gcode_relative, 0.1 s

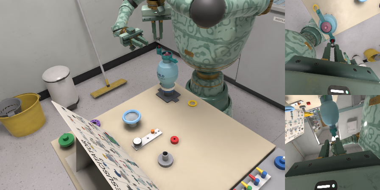R 335 -114 210, 0 100 -2, -100 0 1, 22. L 332 -5 285, 0 0 -100, 77 -64 0, 13. Base. Camera 881 707 712, -41 -66 -63, -80 59 -10

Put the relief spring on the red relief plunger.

T2 G91 G1 X-1.2 Y-1.1 Z-0.3 A0.0 B0.0 C0.0 S10.5
